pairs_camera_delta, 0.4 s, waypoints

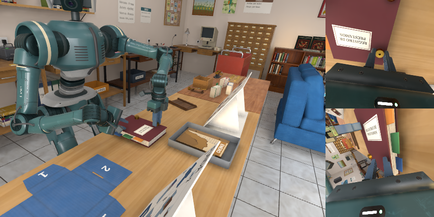R -177 73 894, 39 25 89, -34 93 -12, 19. L -29 68 952, -8 91 40, 55 -29 78, 23. Base. Camera 493, 8 -91 -40

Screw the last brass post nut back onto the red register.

R: position x=+0 y=+3 z=+2 rotation rx=-0.3 ry=-0.1 rz=+0.3 grip=+1 | L: position x=+1 y=+1 z=-1 rotation rx=-2.9 ry=+33.9 rz=+14.7 grip=-4
